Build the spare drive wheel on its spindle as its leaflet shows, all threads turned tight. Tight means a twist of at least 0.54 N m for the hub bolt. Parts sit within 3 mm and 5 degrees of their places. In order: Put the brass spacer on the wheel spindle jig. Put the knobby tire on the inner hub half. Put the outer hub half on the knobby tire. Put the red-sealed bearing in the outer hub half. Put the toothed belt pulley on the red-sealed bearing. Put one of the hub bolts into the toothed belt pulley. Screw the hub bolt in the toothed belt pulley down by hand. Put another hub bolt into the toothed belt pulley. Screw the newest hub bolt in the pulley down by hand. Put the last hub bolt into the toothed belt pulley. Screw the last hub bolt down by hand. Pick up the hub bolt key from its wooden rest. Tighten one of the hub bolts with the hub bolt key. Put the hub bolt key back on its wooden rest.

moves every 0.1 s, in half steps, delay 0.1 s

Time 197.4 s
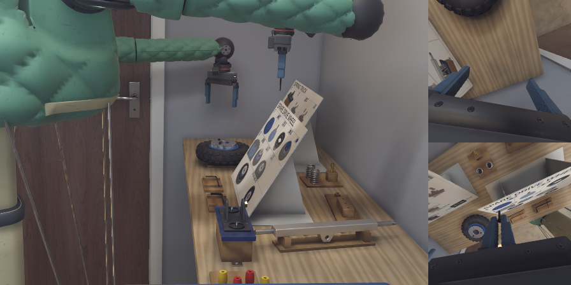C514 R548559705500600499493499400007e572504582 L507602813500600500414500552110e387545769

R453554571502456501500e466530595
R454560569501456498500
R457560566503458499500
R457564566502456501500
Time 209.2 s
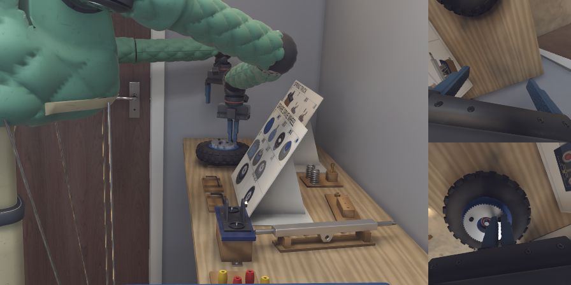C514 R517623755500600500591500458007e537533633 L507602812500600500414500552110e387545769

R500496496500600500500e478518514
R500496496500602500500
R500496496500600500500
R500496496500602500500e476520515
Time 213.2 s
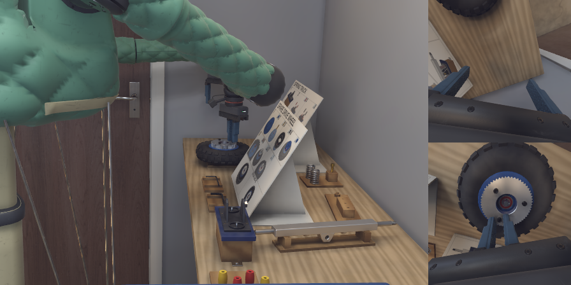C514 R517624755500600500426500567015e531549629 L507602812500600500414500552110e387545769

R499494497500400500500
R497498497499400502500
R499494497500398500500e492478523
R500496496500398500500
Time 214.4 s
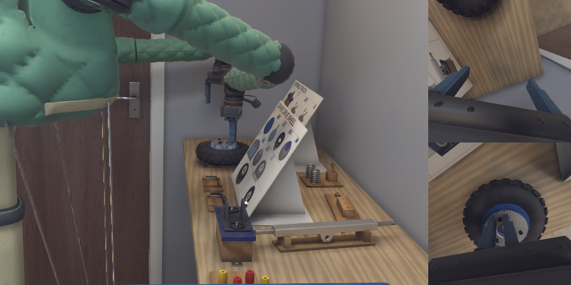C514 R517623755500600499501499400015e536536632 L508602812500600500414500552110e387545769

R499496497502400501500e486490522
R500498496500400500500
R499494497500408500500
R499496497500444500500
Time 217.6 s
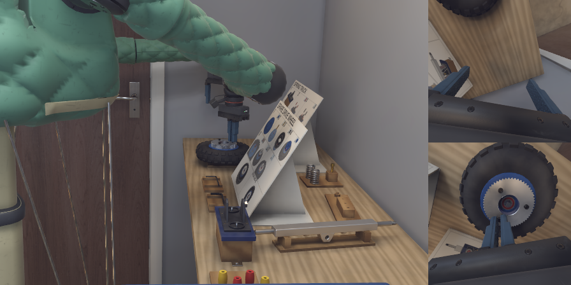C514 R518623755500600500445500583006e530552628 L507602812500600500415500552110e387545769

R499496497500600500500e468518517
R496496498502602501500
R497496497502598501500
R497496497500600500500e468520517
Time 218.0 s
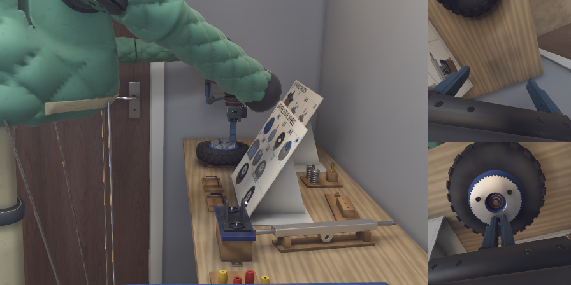C514 R518623755500600500518500598006e526558627 L508602812500600500414500552110e387545769

R499496497500600500500
R499496497500594500510
R497496497500558500509
hold
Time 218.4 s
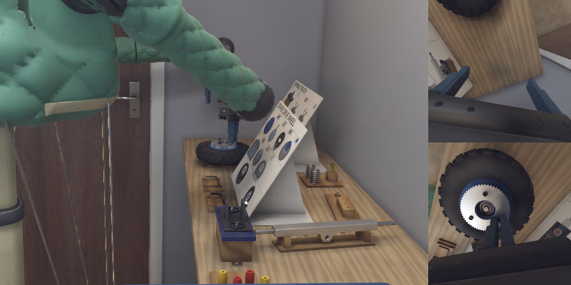C514 R518623755500600500578500563006e522563627 L507602812500600500414500552110e387545769

hold
R499496497500492500500
R501496498500458500500e499476522
R499496497500420500500
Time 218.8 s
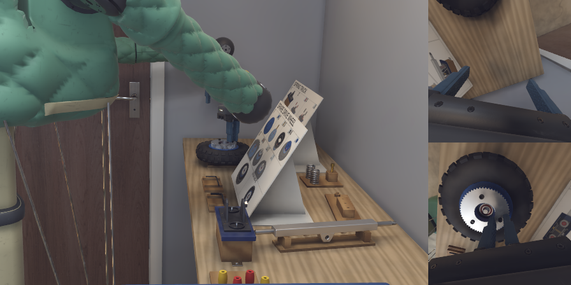C514 R517623755500600500576501566015e523562627 L507602812500600500414500552110e387545769

R502496496500402500500e507466518
R500496496502400501500
R502494496502398501500e507466523
R499498497500398500500
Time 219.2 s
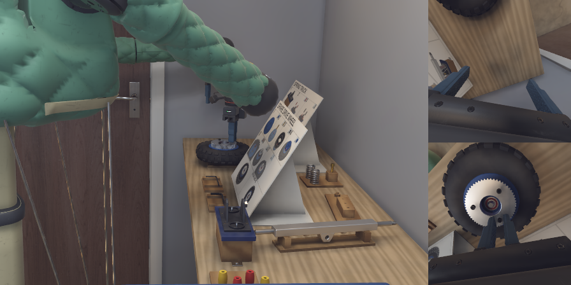C514 R517623755500600500512500599015e527556628 L508602812500600500414500552110e387545769

R499494497500398500500
R497496497499398502500
R499494497500402500500e497470525
R499496497500402500500
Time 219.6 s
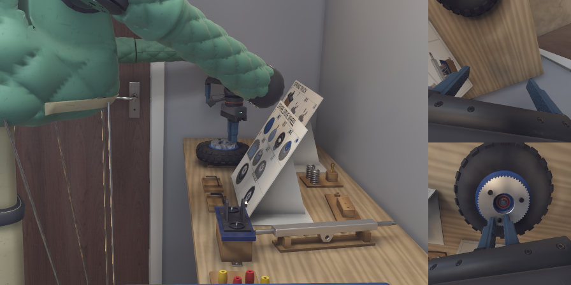C514 R517623755500600500439500579015e531550629 L507602812500600500414500552110e387545769

R502496496500400500500
R500496496500400500500
R497496497500400500500e493476525
R499496497500402500500
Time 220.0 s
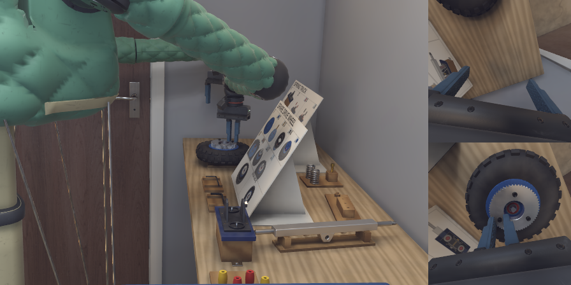C514 R517624755500600500401500515015e533545630 L508602812500600500414500552110e387545769

R499494497500400500500
R499496497500398500500
R499494497500398500500e489480526
R500496496500400500500
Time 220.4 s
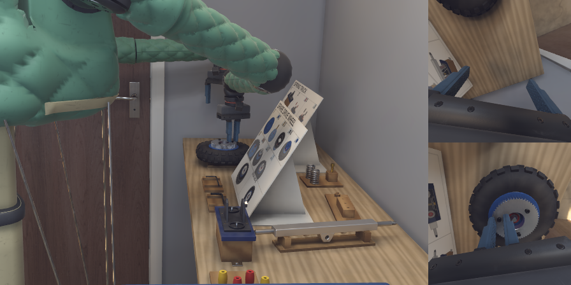C514 R517623755500600500418500442015e535541631 L507602812500600500414500552110e387545769

R499496497500398500500
R500498496500400500500e487488525
R499496497500400500500
R499496497500400500500
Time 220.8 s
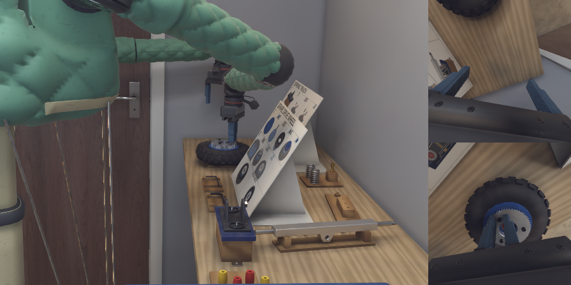C514 R518624755500600500482500402015e536537632 L507602812500600500415500552110e387545769

R499494497500400500500
R500494496500400500500e486490522
R500496496500400500500
R499496497500406500500
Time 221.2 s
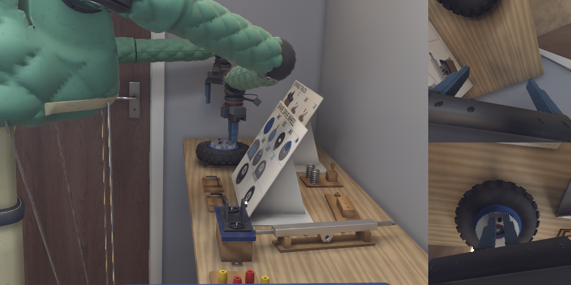C514 R518623755500600500556500417015e537533633 L507602812500600500414500552110e387545769

R499496497500444500500
R499496497500480500500
hold
R497496497500500500485
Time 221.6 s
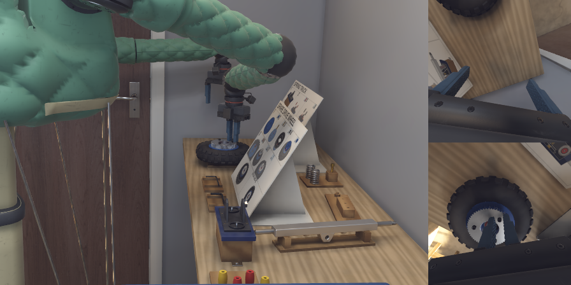C514 R518623755500600500581500442015e536533633 L507602812500600500414500552110e387545769

hold
R499496497
hold
hold
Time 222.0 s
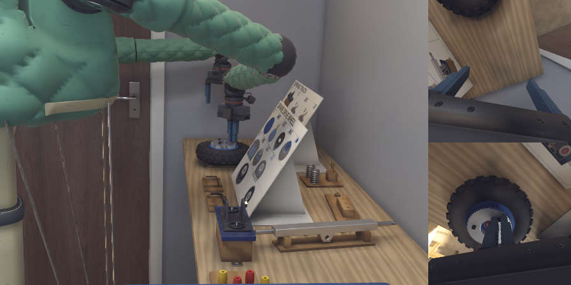C514 R517623755500600499581500442006e536533633 L508602812500600500415500552110e387545769

hold
R499496497502544501500e482508516
R499496497502586501500
R499496497500598500500
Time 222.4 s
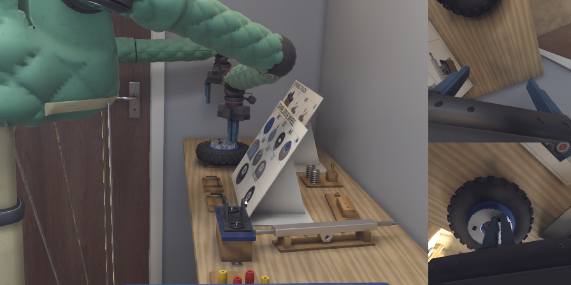C514 R517623755500600500566500425006e536534633 L507602812500600500414500552110e387545769

R499496497500602500500e476520514
R499496497500602500500
R499496497500602500500
R499496497501598498500e477518516
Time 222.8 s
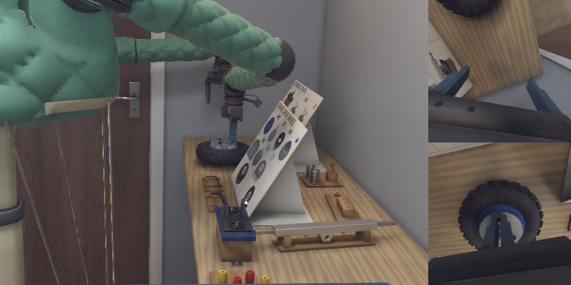C514 R517623755500600500495500400006e535537632 L507602812500600500414500552110e387545769

R499496497500600500500
R499496497500600500500
R500496496500600500500e476522514
R500496496500600500500
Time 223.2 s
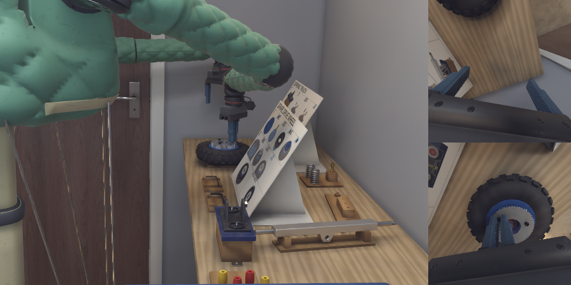C514 R517623755500600500427500431006e535541631 L507602812500600500414500552110e387545769

R499496497500602500500
R497496497500602500500e474520515
R497496497501602498500
R497496497500600500500
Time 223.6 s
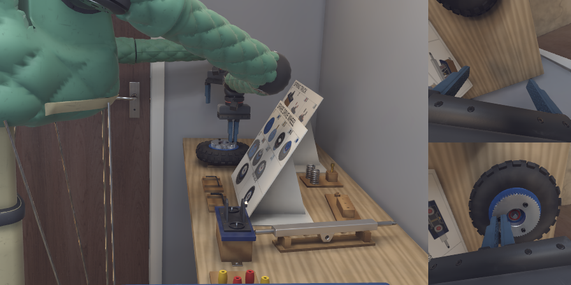C514 R518623755500600500400500502006e533545630 L508602812500600500414500552110e387545769

R497496497502600501500e473522516
R497496497502600501500
R497496497500602500500
R497496497500600500500
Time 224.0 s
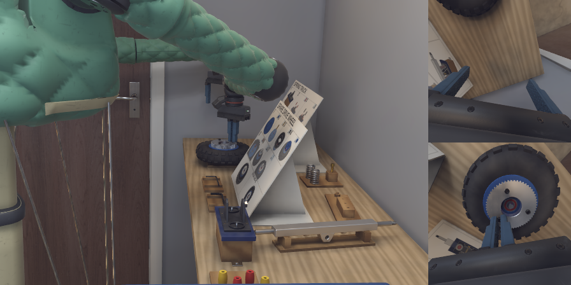C514 R518623755500600500430500571006e530550629 L508602812500600500414500552110e387545769

R497496497502600501500e471522516
R497496497502598501500
R497496497500602500500e468518517
R496496498500600500500
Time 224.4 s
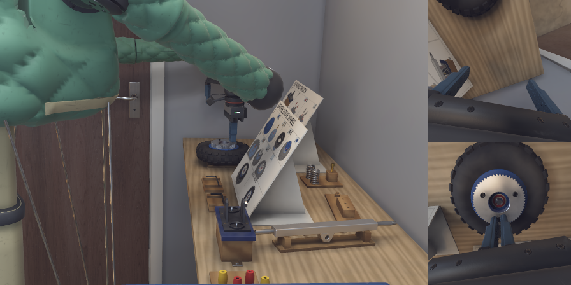C514 R518624755500600500499500600006e527556628 L507602812500600500414500552110e387545769

R496496498500600500500
R497496497502600501500e470520517
R497496497502594501510
R499496497500556500509
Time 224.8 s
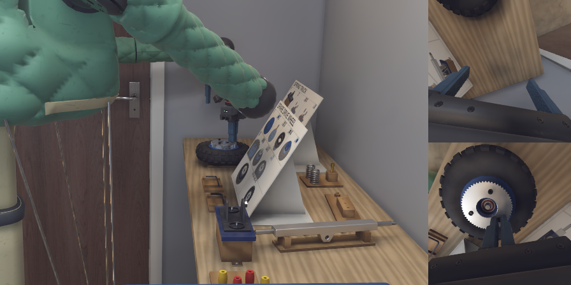C514 R518624755500600500569500573006e523561627 L507602812500600500415500552110e387545769

R499496497500520500500
R499496497
R499496497500492500500
R499496497500456500500
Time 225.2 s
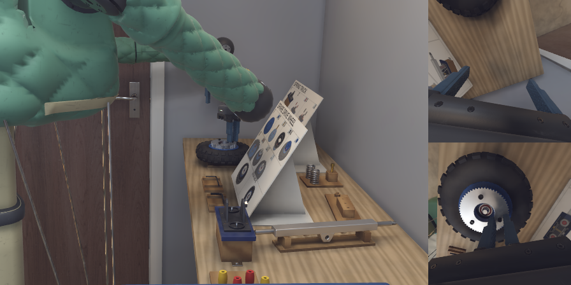C514 R517623755500600500580500561015e523562627 L507602812500600500414500552110e387545769

R499496497500418500500e504472520
R500496496500402500500
R502496496500398500500e506466520
R499496497500400500500
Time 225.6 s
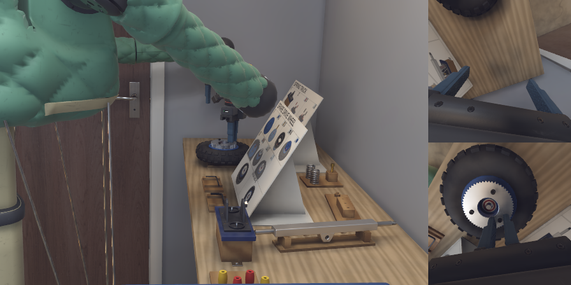C514 R517623755500600500531500595015e527557628 L508602812500600500414500552110e387545769

R499496497500398500500
R500496496499400502500e499472522
R500496496499400502500
R501494498500398500500
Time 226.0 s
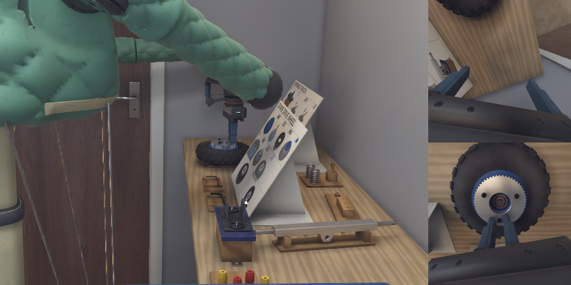C514 R518624755500600500456500590015e530551629 L507602812500600500414500552110e387545769

R497496497500398500500e496474524
R499494497500398500500
R499494497499398502500
R499496497499400502500e490478526
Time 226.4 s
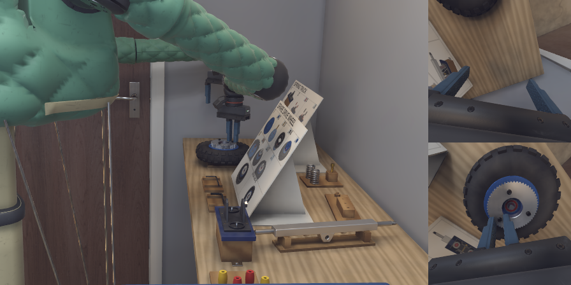C514 R517624755500600500406500533015e532546630 L508602812500600500414500552110e387545769

R499496497500402500500
R500496496500400500500
R499496497500400500500
R499496497500400500500e488482521
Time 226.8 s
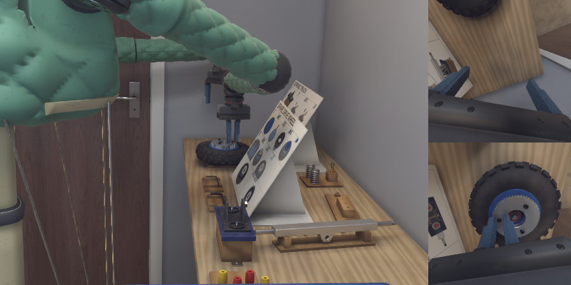C514 R517624755500600500409500458015e534542631 L507602812500600500414500552110e387545769

R498498495500400500500
R499494497500398500500
R499494497499400502500e486488522
R499496497499402502500
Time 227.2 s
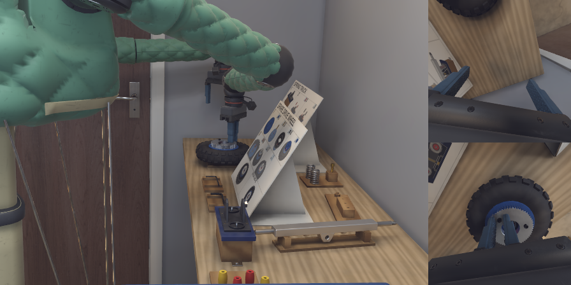C514 R517623755500600500463500407015e535537632 L507602812500600500414500552110e387545769

R500498496500398500500
R499496497502398501500e487488520
R499494497502400501500
R499494497500398500500
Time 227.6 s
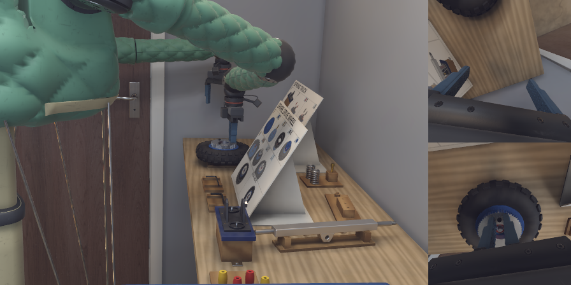C514 R518624755500600500538500407015e536534633 L508602812500600500414500552110e387545769

R500498496500404500500
R499496497500442500500
R499496497500480500500e480500520
hold
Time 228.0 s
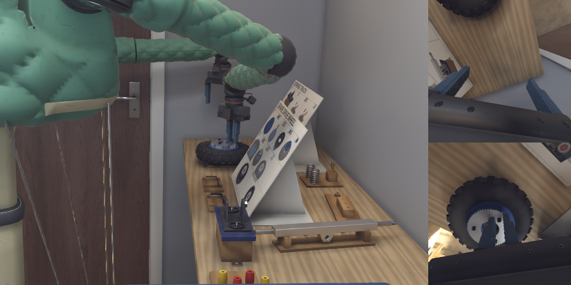C514 R517624755500600499581500441015e536532633 L507602812500600500414500552110e387545769

R500496496500502500485
hold
hold
hold
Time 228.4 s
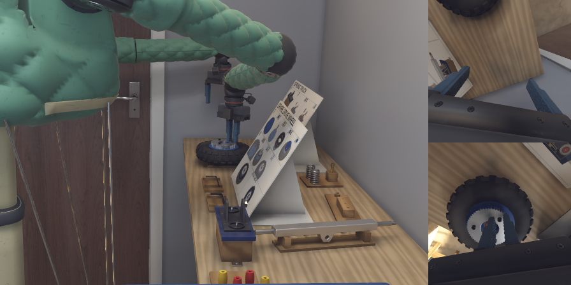C514 R517624755500600499581500441007e537532633 L507602812500600500414500552110e387545769

R499496497
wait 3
R499496497501542498500
R499496497501584498500
R499496497502598501500e479520513
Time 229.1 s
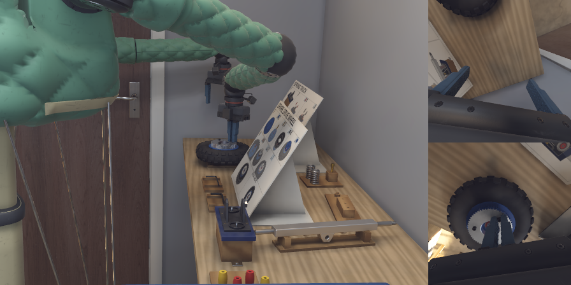C514 R517624755500600500566499424007e536534633 L507602812500600500414500552110e387545769

R499496497502600501500
R499496497500602500500
R499496497500600500500e476522515
R499496497500600500500
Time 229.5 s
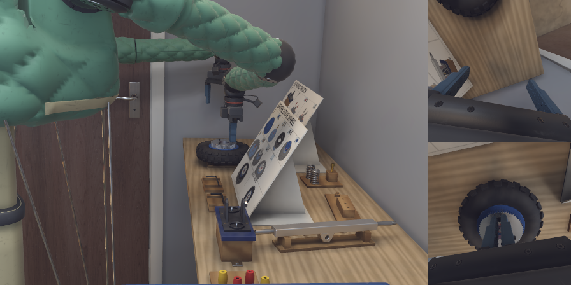C514 R517624755500600500495500400007e536537632 L507602812500600500414500552110e387545769

R499496497500600500500e476518514
R500496496500602500500
R500496496500602500500
R500496496500602500500e476520515
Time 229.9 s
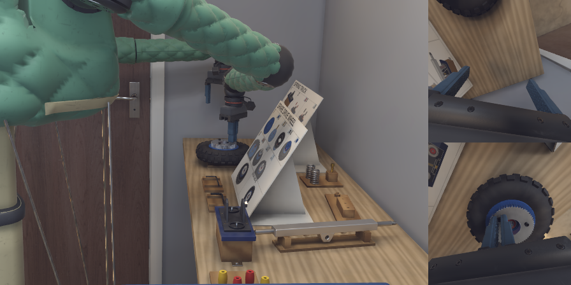C514 R517624755500600500427500432007e534541631 L507602812500600500414500552110e387545769

R499496497500600500500
R499496497500600500500
R499496497500600500500e474520515
R497496497500598500500
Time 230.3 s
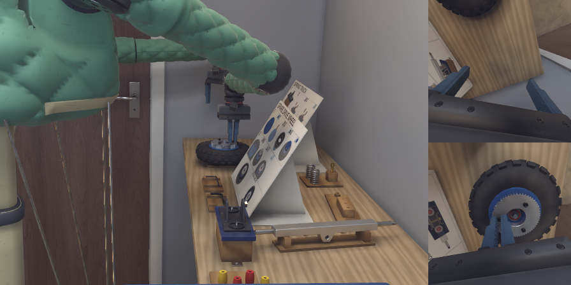C514 R518624755500600500400500503007e533545630 L507602812500600500414500552110e387545769

R497496497500600500500
R497496497500602500500e472522514
R497496497500602500500
R497496497500600500500
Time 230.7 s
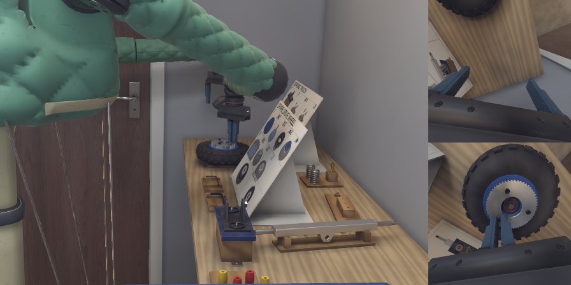C514 R518624755500600500430500571007e531550629 L508602812500600500415500552110e387545769

R497496497500598500500e471520516
R496496498500600500500
R496496498500600500500
R496496498503600499500e469520515
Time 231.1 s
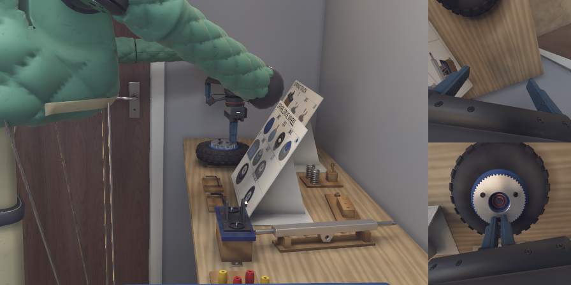C514 R518624755500600499499501600007e527556628 L508602812500600500415500552110e387545769

R497496497501600498500
R497496497500600500500
R498496499502594501500e468518517
R499496497502558501500
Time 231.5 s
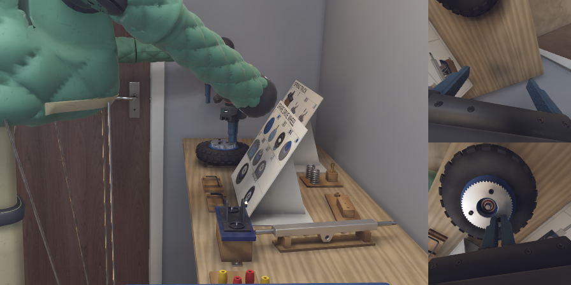C514 R517624755500600499568500573007e523561627 L507602812500600500414500552110e387545769

R499496497
hold
R499496497500500500500
R499496497500500500510
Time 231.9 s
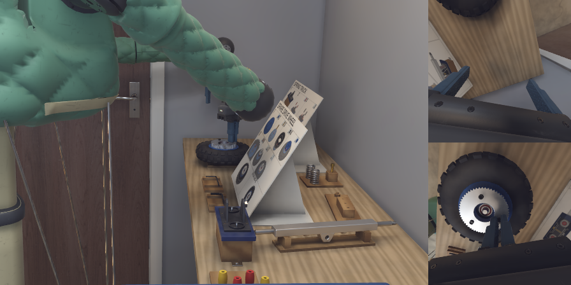C514 R517624755500600500580500560007e523562627 L508602812500600500414500552110e387545769

hold
hold
hold
R499494497
R499482497
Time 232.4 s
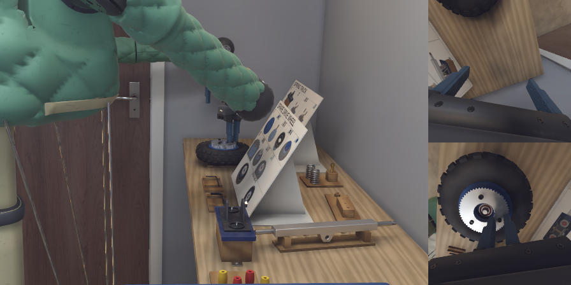C514 R517624755500600500580500560017e523561627 L507602812500600500414500552110e387545769

R499468497
R500456496
R498450495
R499456497
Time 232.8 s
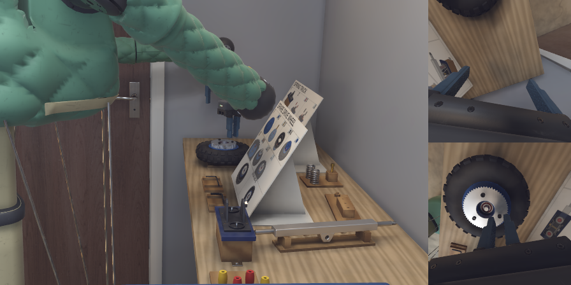C514 R517617755500600500580500560017e525560627 L508602812500600500414500552110e387545769

R499464497
R499478497
hold
hold
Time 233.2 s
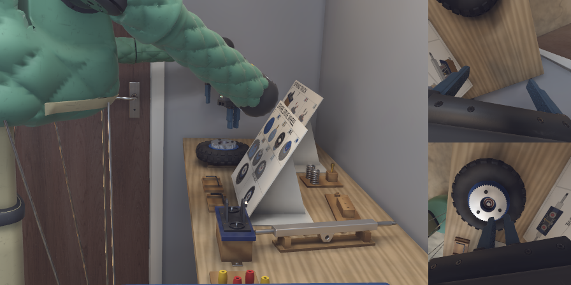C514 R517611755500600500580500560017e526558627 L507602812500600500414500552110e387545769

hold
Re501476518
Re515456520
Re521444521
